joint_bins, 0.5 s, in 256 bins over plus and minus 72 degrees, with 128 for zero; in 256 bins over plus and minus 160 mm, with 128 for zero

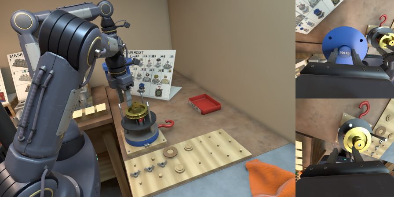R joints -32 43 31 86 -31 76 47, 349 120 188, 0 1 -100, 43 -90 -1, 46. L joints -6 0 -9 87 -20 92 -5, 372 346 313, 0 0 -100, 0 -100 0, 43. Torso joints 459. Base. Camera 300 -563 525, 19 87 -45, 95 -28 -16

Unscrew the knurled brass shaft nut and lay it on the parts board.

134 125 127 130 128 128 121 107 128 128 128 128 128 128 128 78 128 128 128 128
